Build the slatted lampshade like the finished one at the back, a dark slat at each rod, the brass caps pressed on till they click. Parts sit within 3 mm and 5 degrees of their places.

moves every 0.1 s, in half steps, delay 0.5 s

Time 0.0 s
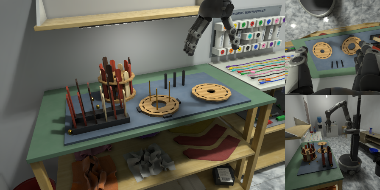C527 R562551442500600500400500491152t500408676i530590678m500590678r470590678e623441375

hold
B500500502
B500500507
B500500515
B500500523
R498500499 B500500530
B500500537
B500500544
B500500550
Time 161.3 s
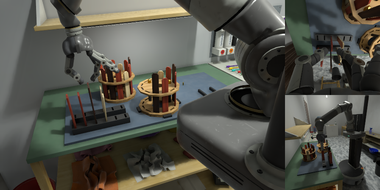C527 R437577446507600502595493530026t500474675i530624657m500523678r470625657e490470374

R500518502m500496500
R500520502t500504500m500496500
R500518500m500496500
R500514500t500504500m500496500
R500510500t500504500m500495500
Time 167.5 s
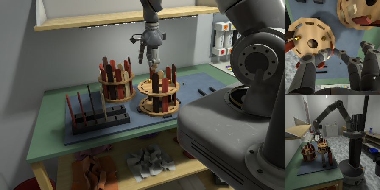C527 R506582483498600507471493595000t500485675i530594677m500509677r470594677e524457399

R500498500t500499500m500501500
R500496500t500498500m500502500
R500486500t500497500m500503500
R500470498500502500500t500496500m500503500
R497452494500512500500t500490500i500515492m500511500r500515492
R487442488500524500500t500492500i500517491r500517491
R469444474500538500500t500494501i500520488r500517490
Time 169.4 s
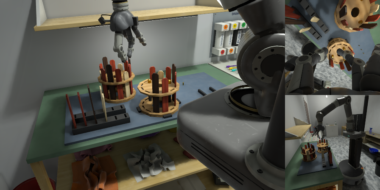C527 R477558457502600507543493590026t500474676i530625657m500524678r470624658e519448374

R429522437498548500500
R441530451498550500500
R458536465500550502500
R476540479500536502500
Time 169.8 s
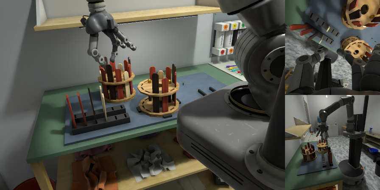C527 R459558441504600506568493573026t500474676i530625657m500524678r470623659e512450365

R491536491500518502500
R498526500500508500500
R502514500
R500506500
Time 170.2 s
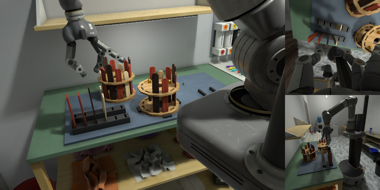C527 R445563429507600504590492543026t500474676i530625657m500524678r470623659e502456358

R500502500
hold
hold
R500506500t500505500m500496500r500502498
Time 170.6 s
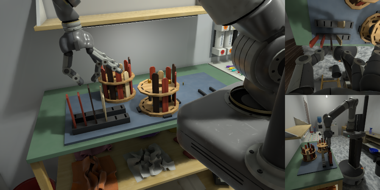C527 R443570427507600503595492530026t500474676i530625657m500524678r470623659e497460357

R500512500
R500518500t500505500m500496500
R500520500t500505500m500496500
R500518502t500505500m500496500
R500514500t500505500m500496500
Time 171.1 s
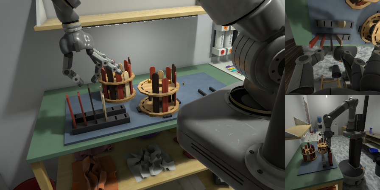C527 R442571427507600503595493530026t500474676i530625657m500524678r470623659e496460357

R500510500t500505500m500496500
Rt500505500m500496500
Rt500505500m500496500
Rt500505500m500496500
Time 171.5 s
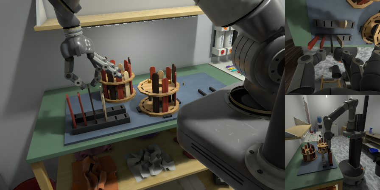C527 R442575427507600503595493530015t500480676i530625657m500519678r470622660e495461357

R500486500t500501500m500499500
R500470500t500505497i500499501m500492496r500501499
R502442500t500509495i500495504m500484493r500498502
R502418502500502502500t500513493i500491507m500480490r500494505
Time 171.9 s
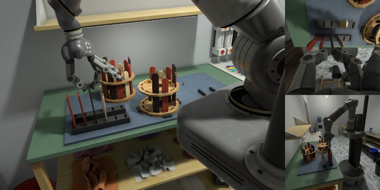C527 R442577427507600503595493530005t500486676i530625657m500514678r470622660e494462358

R503404510498510502500t500512494i500492506m500481491r500492506
R508400519498516502500i500492506r500491506
R516404532498524502500i500492505r500494504
R529408544498532502500i500492505r500498501
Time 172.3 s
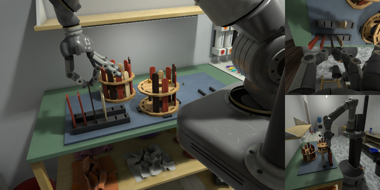C527 R442572427507600503595493530002t500488676i530624658m500513678r470621660e495461357

R544424554500536504500i500492505
R557440561500540504500i500492505r500503498
R569456567498540502500i500492505e508498521
R574472569498538500500i500492504e503500525
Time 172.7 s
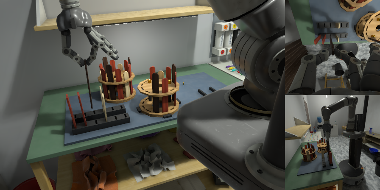C527 R443550430505600502598495521000t500489675i530614665m500512677r470608670e502455357

R579486568500538498500i500493503e505502527
R583494566500536498500
R583502564500534498500i500496502
R581508566500534496500
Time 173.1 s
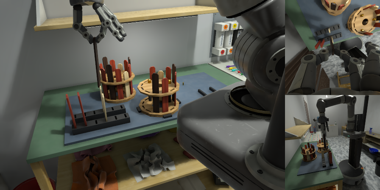C527 R454534442502600500600498492000t500489675i530604672m500512677r470603673e508452361

R581516566498534496500
R579522564498534496500
R576532559498530496500
R565540550498526496500
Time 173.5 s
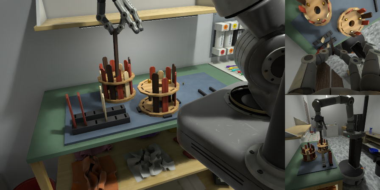C527 R472531457503600499593497464000t500489675i530596675m500512677r470604673e509452367

R541542531500518498500
R516538514502508498500
R504526502
R500516500500500500500
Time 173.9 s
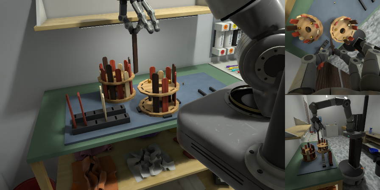C527 R490535472505600496581494441000t500489675i530594676m500512677r470604673e508456377

R500508500
hold
hold
R500500500
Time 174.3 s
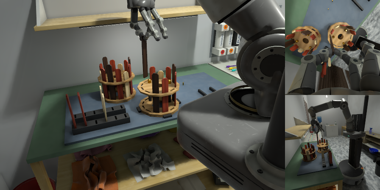C527 R498544478506600495573492432000t500489675i530594677m500512677r470604673e505460384

R500502500
hold
hold
hold
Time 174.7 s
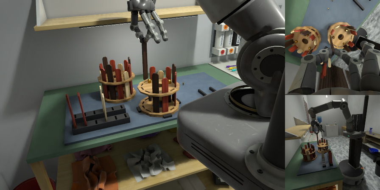C527 R498546478506600495573492432000t500489675i530594677m500512677r470604673e505461384

R500506498
R500514498
R500520498
R500526500
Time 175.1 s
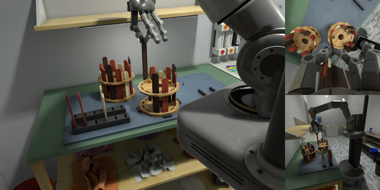C527 R498546478506600495573492432000t500489675i530594677m500512677r470604673e505461384

R500540502
R500556504
R498568504498502500500
R498574502
R498566502500500500500
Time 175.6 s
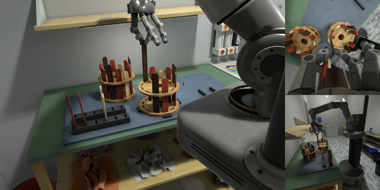C527 R498549477506600495573492432000t500489675i530594677m500512677r470604673e504462384

R500552500
R502536498
R502524500
R500516500500500500500
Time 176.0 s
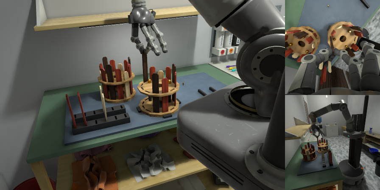C527 R497561478506600494573491432000t500489675i530594677m500512677r470604673e501466387

R500512500
hold
hold
hold
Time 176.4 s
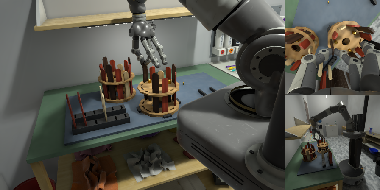C527 R497573478506600494573491432000t500489675i530594677m500512677r470604673e497471390

hold
Rt500506498m500490496r500502499
R500498500t500501500m500499500r500501500
Rt500498500m500501500
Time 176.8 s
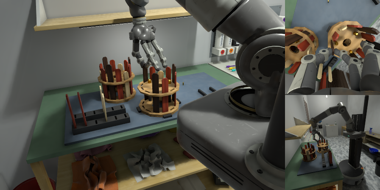C527 R497576478506600494573491432000t500489675i530594677m500512677r470604673e497472390

R500496500t500497500m500502500
R500486500t500496499m500503499
R500472498t500490500i500509496m500508500r500506496
R497458494500494500500t500489500i500519490m500509500r500508495
R490450485500486500500i500523486m500507501r500514490
R470454462502472502500i500519487r500509493
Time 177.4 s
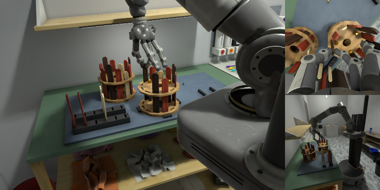C527 R497576478506600494573491432004t500487676i530594677m500514678r470605673e497472390

R451464440502460502500i500512491r500507495
R438480426502458502500i500507494r500507494
R433494424500460502500i500504496r500508493
R432506426500460502500
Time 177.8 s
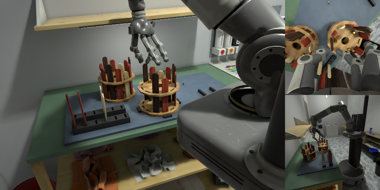C527 R497568477507600494575491435020t500478675i530607670m500521678r470609669e498469388

R432512426500462502500i500504496
R432520426500462502500i500503497
R432526428500460502500r500501499
R434534432500460502500
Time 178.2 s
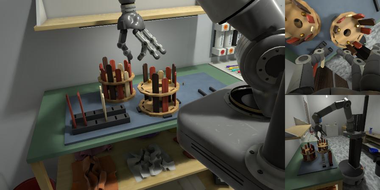C527 R485562463506600498591494459025t500475675i530622660m500523678r470620662e502460376

R435540434500458504500i500503497
R447546441500458504500
R457550455500460502500i500503497
R475546473500474502500i500506494
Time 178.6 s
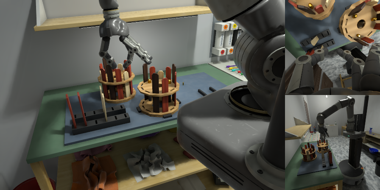C527 R470565447505600500599495489025t500475675i530620661m500523678r470624657e503456366

R489540489500488502500
R500526498
R502512500
R500504500500500500500
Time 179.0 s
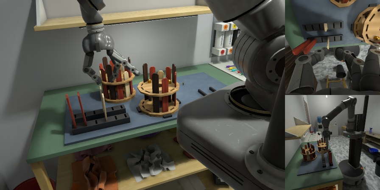C527 R457575433503600501598497521025t500475675i530618663m500523678r470625657e501456360

R500502502
hold
hold
hold
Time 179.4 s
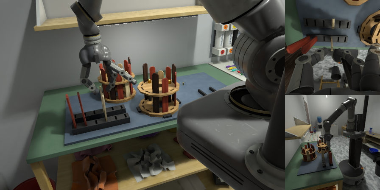C527 R454583430502600501595497530025t500475675i530619662m500523678r470625657e498459361

R500506500t500504500m500495500
R500512500
R500518500m500495500
R500520500t500504501m500495500
R500518500t500504501m500495500
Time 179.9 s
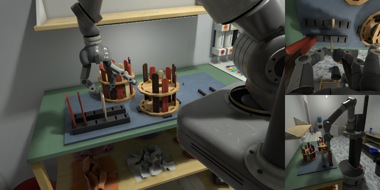C527 R454583431503600501595497530025t500475675i530619662m500523678r470625657e498459361

R500514500t500504500m500495500
R500510500t500505500m500495500
Rt500506500m500495500
R502502500m500495500
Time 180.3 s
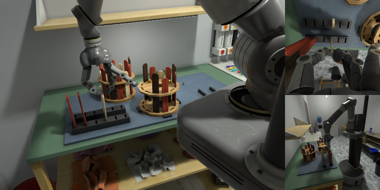C527 R454585431503600501595497530018t500478675i530619662m500519678r470625657e497460362

R502498500t500505500m500495500
R500488500t500503498i500505495m500494497r500499501
R500472500t500507496i500502498m500487493r500494505
R502450502t500512494i500498501m500480489r500493506
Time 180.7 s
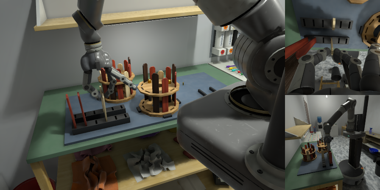C527 R454589431503600501595497530008t500482676i530619662m500513678r470625657e495462362

R507432505t500513494i500495504m500480490r500492506
R522424517i500495504r500492506
R541424531i500497502r500492506
R556430541498500498500i500498502r500492505
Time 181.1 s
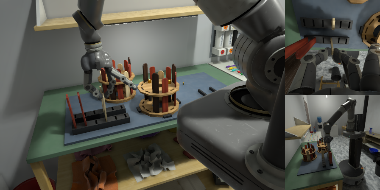C527 R454588431503600501595497530002t500485677i530619662m500511679r470624657e496461362

R565436546i500498501r500492505
R569444550500500496500i500498501r500492505
R570450553r500492505
R572458553500500496500r500492505e522490515
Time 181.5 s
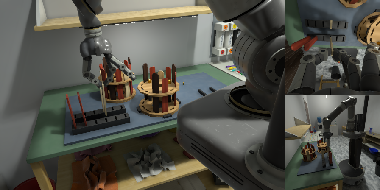C527 R457574432502600501595497530000t500486675i530611668m500510677r470616664e503455361

R576466553r500492504e516494516
R574484553500500496500e512498522
R567502548502500496500
R545520531r500498501
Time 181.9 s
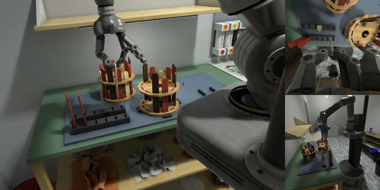C527 R470560442503600501595496530000t500486675i530606671m500510677r470606670e512449363

R521528513
R506524503
R500516500
R500508500
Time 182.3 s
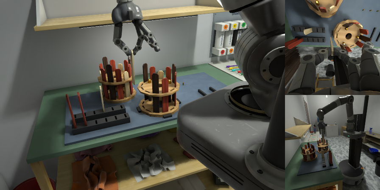C527 R487552454506600502595494530000t500486675i530603673m500510677r470597675e517448368

hold
R500502500
R500502500500500498500
hold
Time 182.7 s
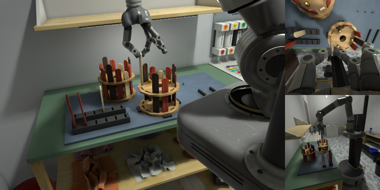C527 R493557459506600502595493530000t500486675i530603674m500510677r470595676e516449371

hold
R502506500
R502514498500502500500
R500522500
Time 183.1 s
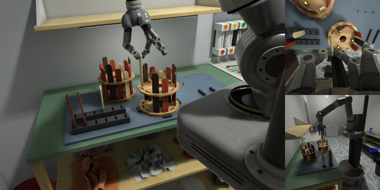C527 R493559459507600502595493530000t500486675i530603674m500510677r470595676e516449371

R500528500
R500540500
R500554500
R500568500
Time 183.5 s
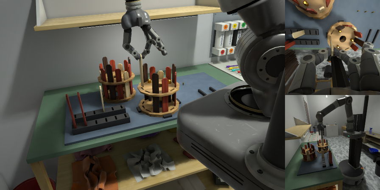C527 R493559459507600503595492530000t500486675i530603674m500510677r470595676e515449371

R500574500
R500566500
R500552500
R502536500
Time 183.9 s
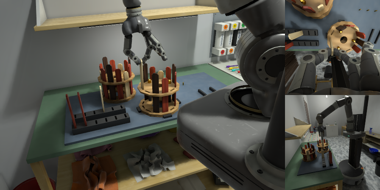C527 R493566459508600502595492529000t500486675i530603674m500510677r470595676e512451373

R500524500
R500516500
R500512500
hold
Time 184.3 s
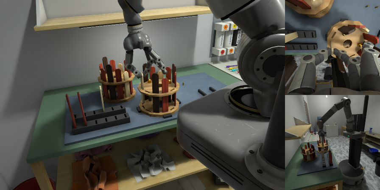C527 R493581459508600502595492529000t500486675i530603674m500510677r470595676e506457377

hold
Rt500509496i500504498m500485493
R500498500t500503499i500502499m500495498
Rt500499500i500499500m500501500
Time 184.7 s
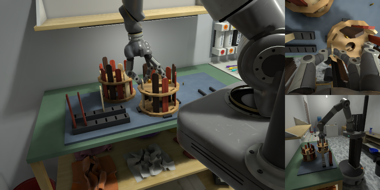C527 R493588459508600502595492529000t500486675i530603674m500510677r470595676e504460380

R500496500t500498500i500498501m500502500
R500484500t500497500m500503500
R500470500t500496500i500497502m500503500
R493450495t500489500i500511493m500511500r500514492
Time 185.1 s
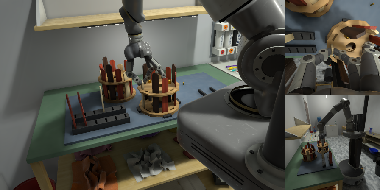C527 R493588459507600502595492529000t500486675i530604673m500510678r470595676e504460380

R477436489t500492500i500516489r500519489
R452436476t500494500i500514490r500520488
R430444463i500507495r500517488
R417456454i500507494r500511491
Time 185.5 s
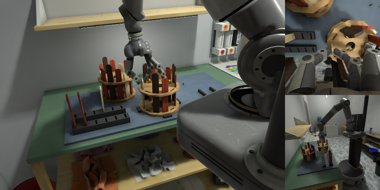C527 R493586459507600502595492529006t500483675i530603673m500513678r470595676e504459379

R411466451498500500500t500499500i500507494m500501500r500507494
R411476449i500505496r500504497
R409484449498498500500i500505496
R408492447i500503497r500501499
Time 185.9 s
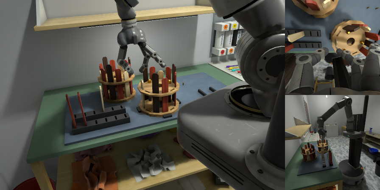C527 R486573455507600503595492529024t500475676i530616664m500523678r470614665e508454373

R410498445i500502498
R412506445500500502500i500503497
R412512447r500504497
R417526450
